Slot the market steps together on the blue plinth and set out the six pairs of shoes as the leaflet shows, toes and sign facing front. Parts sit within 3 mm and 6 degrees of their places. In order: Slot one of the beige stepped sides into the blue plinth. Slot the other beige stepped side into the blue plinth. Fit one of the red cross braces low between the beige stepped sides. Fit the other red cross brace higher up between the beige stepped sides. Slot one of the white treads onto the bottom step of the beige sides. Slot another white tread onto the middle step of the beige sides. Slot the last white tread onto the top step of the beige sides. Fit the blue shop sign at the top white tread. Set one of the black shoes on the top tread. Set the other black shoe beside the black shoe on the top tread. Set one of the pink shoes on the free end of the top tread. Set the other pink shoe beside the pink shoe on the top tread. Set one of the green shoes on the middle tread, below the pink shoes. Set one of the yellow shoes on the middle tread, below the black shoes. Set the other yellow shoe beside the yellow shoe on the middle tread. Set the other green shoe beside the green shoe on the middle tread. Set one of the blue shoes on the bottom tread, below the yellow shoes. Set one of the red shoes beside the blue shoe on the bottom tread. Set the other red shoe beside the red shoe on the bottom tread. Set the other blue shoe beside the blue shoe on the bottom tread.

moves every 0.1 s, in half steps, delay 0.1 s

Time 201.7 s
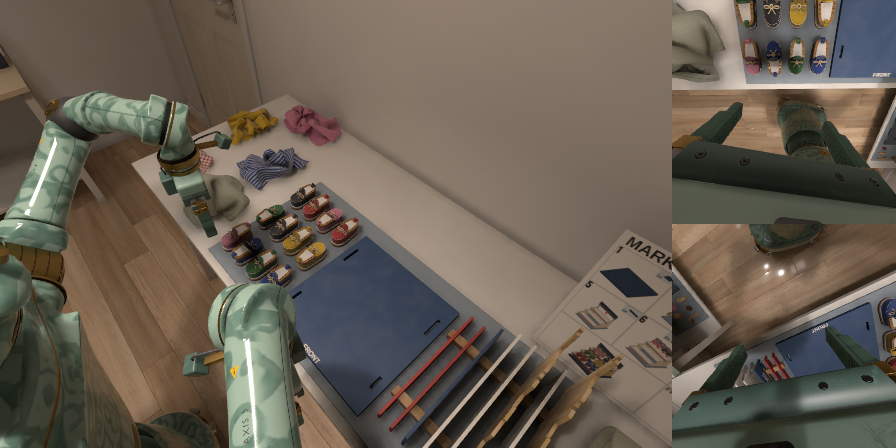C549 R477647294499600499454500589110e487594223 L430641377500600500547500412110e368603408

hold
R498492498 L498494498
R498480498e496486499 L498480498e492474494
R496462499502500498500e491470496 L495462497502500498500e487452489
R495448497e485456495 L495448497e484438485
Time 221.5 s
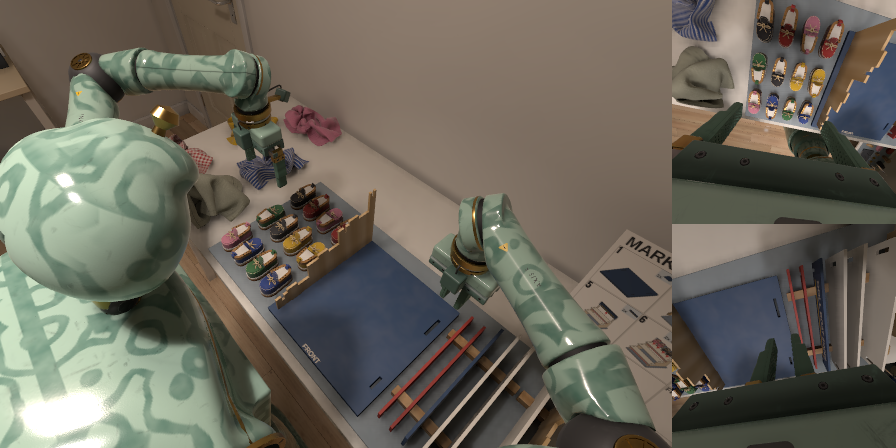C549 R554653330499600500565501424021e561597258 L459635404500600500567500425110e388584412

R586494409
R584494409
R584494409
R584494409
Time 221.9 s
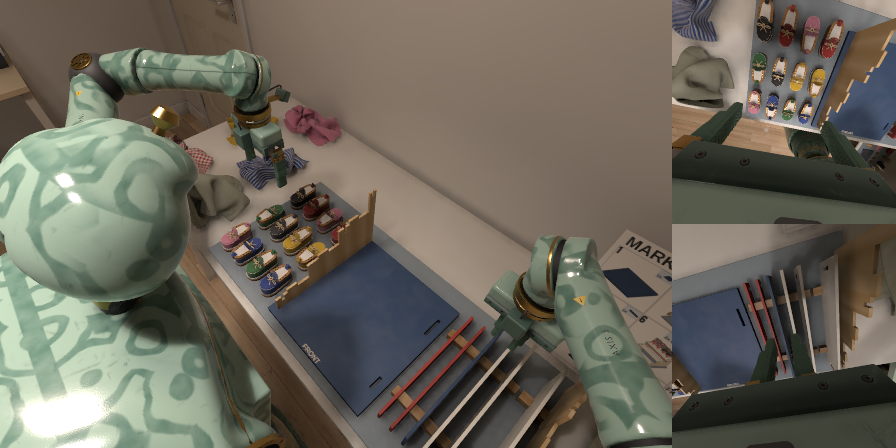C549 R569652314499600500566501424021e561596239 L459635404500600500567500425110e388584412

R582496411
R574502419
R559512435498498498500
R537522463
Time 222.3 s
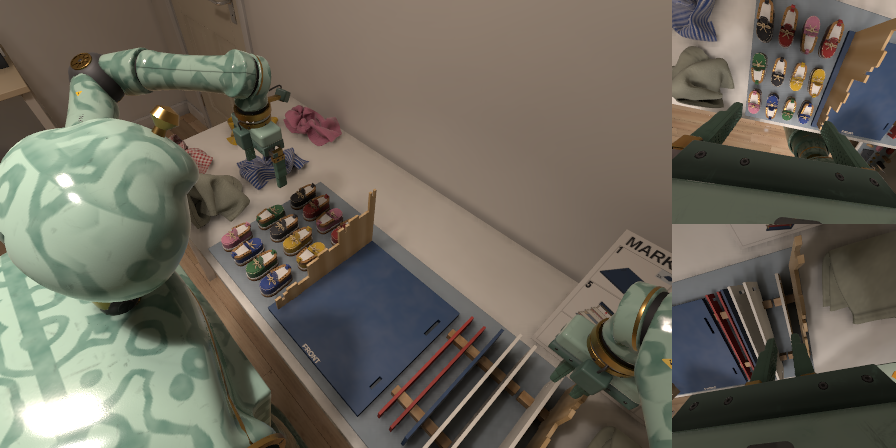C549 R589652293498600501565502424021e559597227 L459635403500600500567500425110e388584412

R513528487
R500520500
hold
R498500500
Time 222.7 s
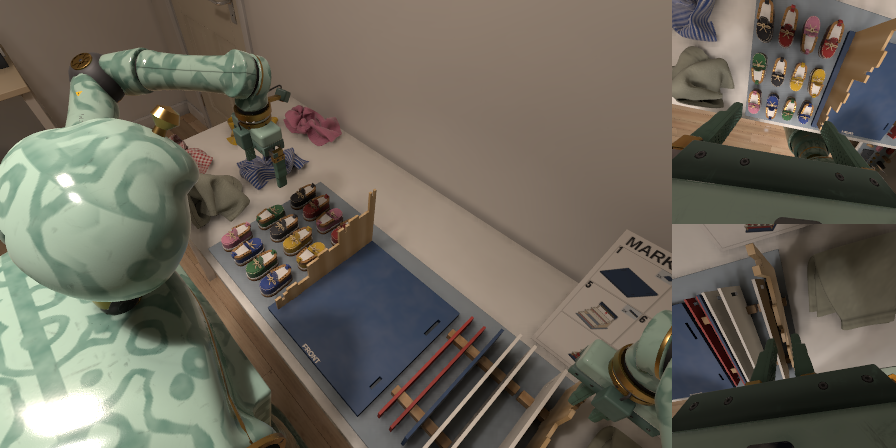C549 R593656288499600500566500425021e558599225 L459635404500600500567500425110e388584412

hold
hold
R498518500
R498536502
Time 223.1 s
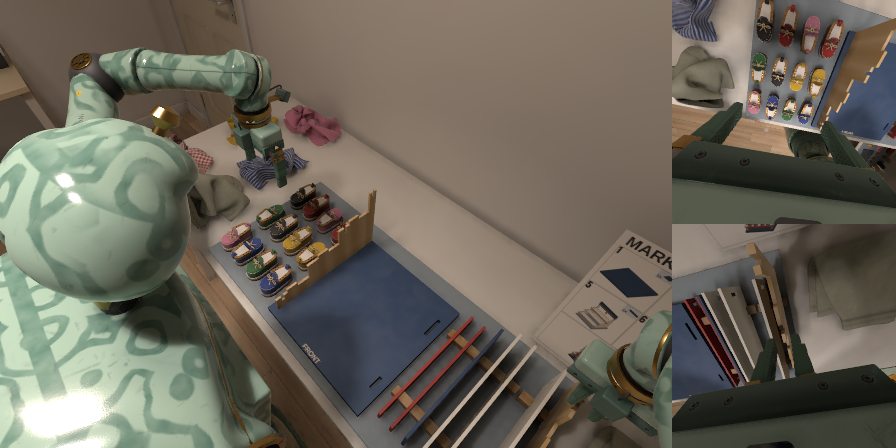C549 R593657288499600500566500425021e558599225 L459635404500600500567500425110e388584412

R498544502
R498544500
R498538500
R500530500
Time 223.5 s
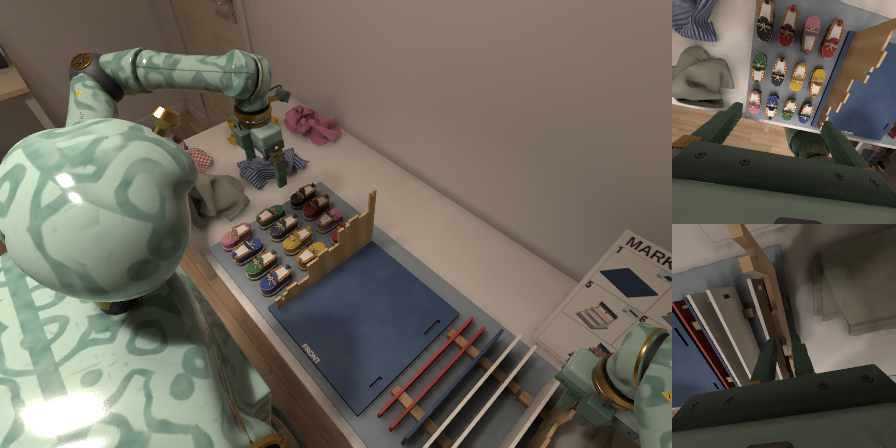C549 R593667288499600499566500425021e559602226 L459635404500600500567500425110e388584412

R500518500
hold
hold
R500498498500500500479
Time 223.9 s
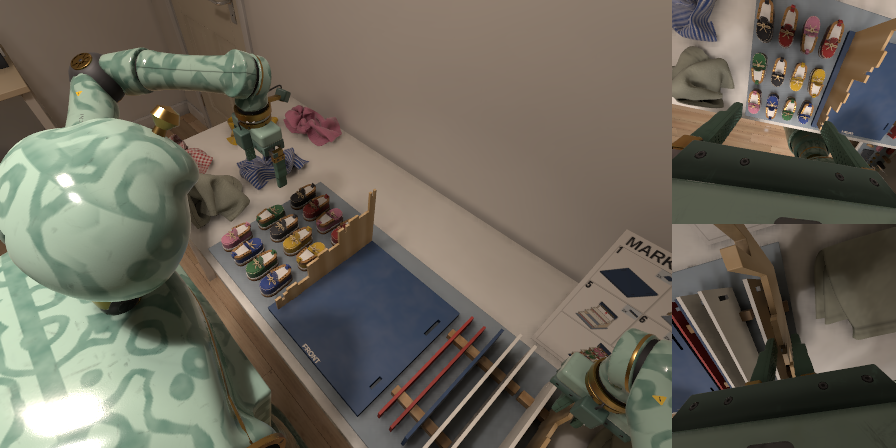C549 R593670289499600500566500425021e559604226 L459635404500600500567500425110e388584412

hold
hold
hold
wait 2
R498478500
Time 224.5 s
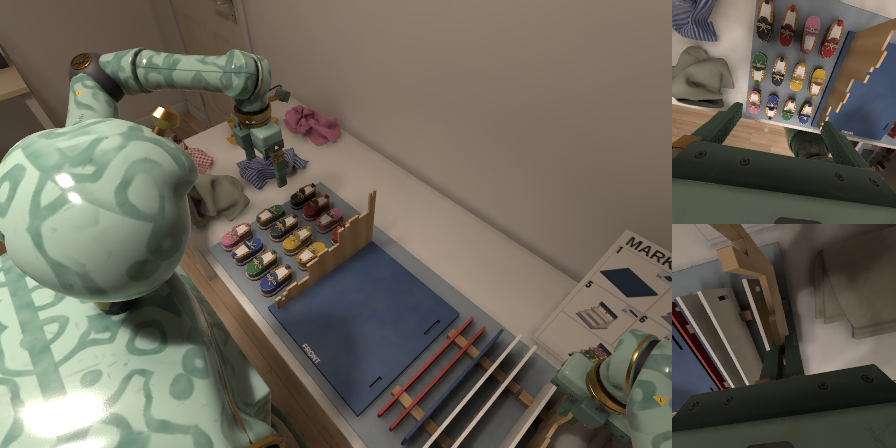C549 R593670288499600499566500425006e559604226 L459635404500600500567500425110e388584412

R498452500
R498420500
R495400503
R486386511
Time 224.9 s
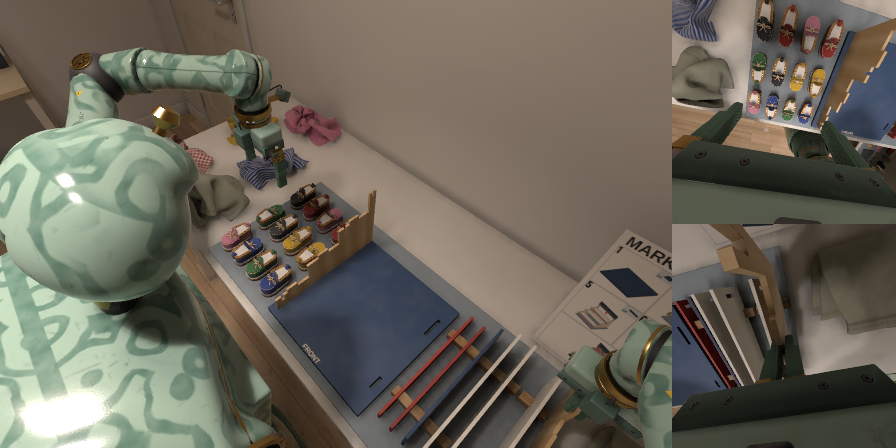C549 R593661288499600500566500425006e559601225 L459635404500600500567500425110e388584412

R476388522
R455408543
R436440562
R425482575500500500500e506480544
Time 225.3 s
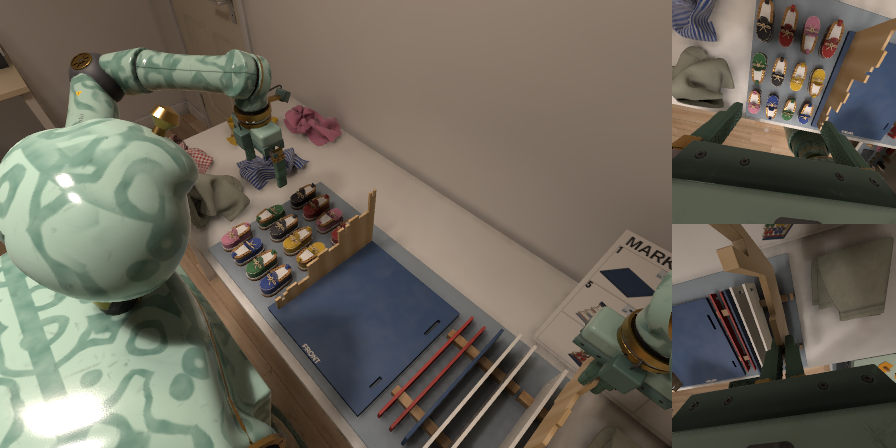C549 R588639294499600500566500425006e558592228 L459635403500600500567500425110e388584412

R419516578e509500547
R419542576e511514555
R421552576e510524563
R423552575
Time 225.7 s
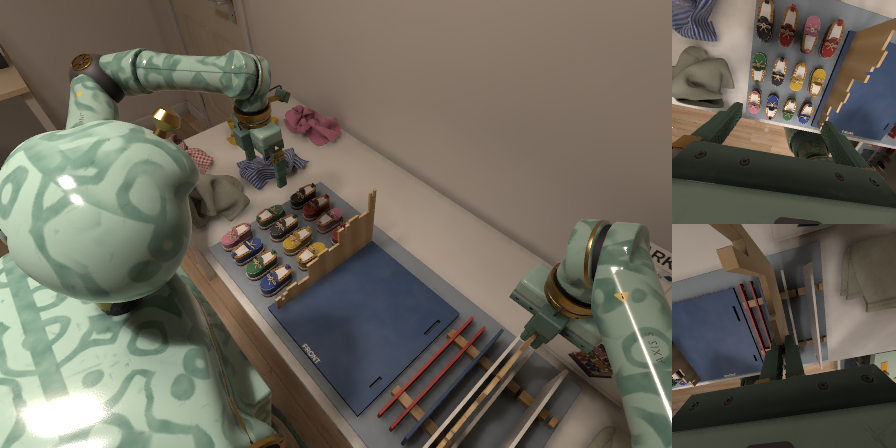C549 R571640310499600499566499425006e560591239 L459635404500600500567500425110e388584412

R421556576
R423556575
R426554572
R441550557
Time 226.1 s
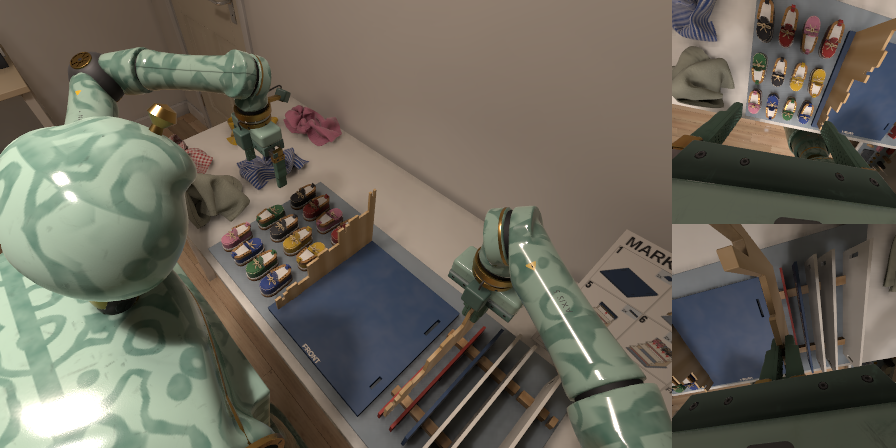C549 R555652326499600499566499425006e561597254 L459635404500600500567500425110e388583412

R459548538
R481540517
R495532503
R500518498
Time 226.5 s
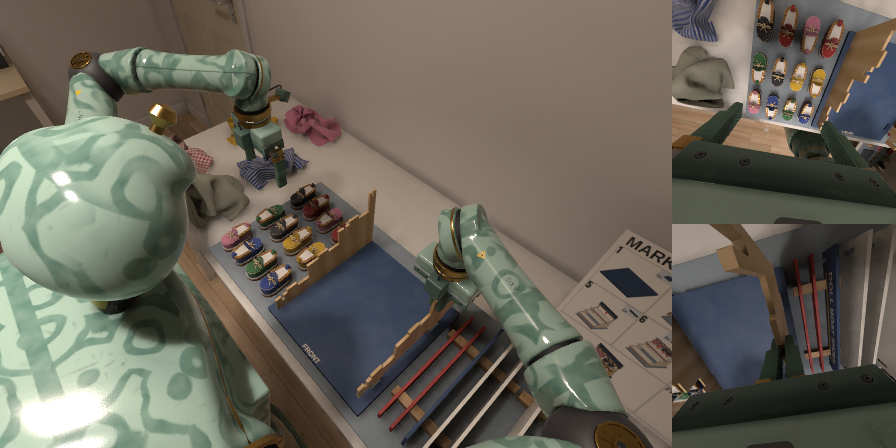C549 R546662335499600499566500425006e560603264 L459635404500600500567500425110e388583412

hold
hold
hold
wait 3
R498502500
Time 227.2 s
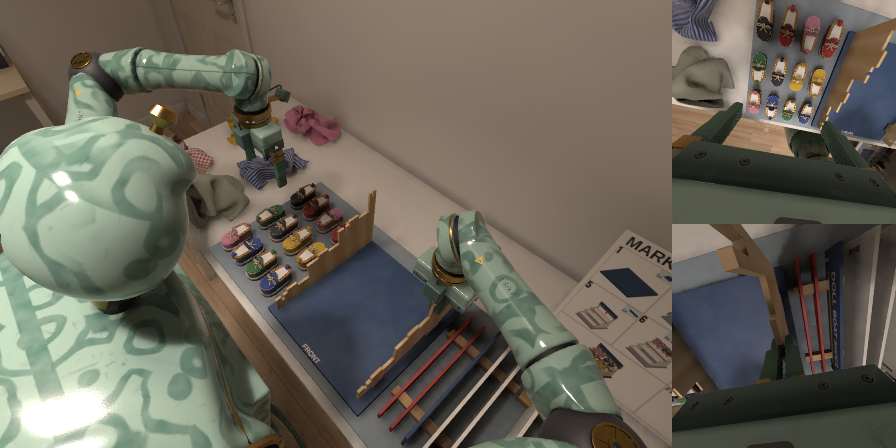C549 R546664334499600499566500425006e560604264 L459635404500600500567500425110e388583412

R496508501
R498510500
R498508500
R500504498
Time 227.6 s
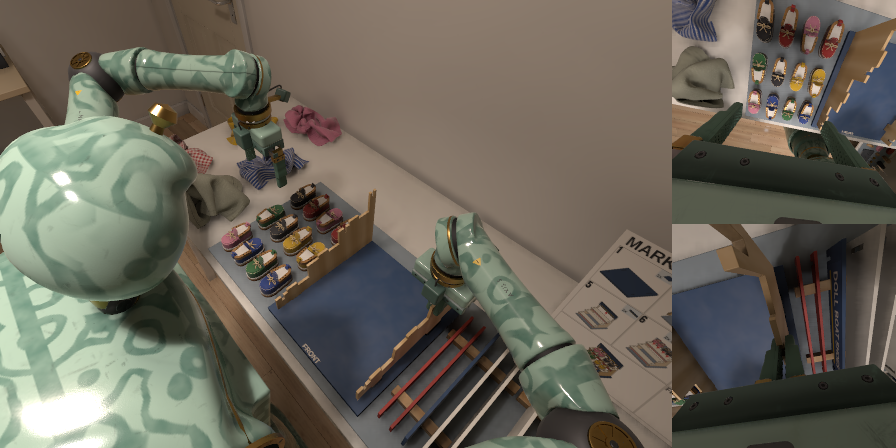C549 R546666335499600499566500425006e560605264 L459635404500600500567500425110e388583412

R501500496
R503500495
R503500495
R505500495
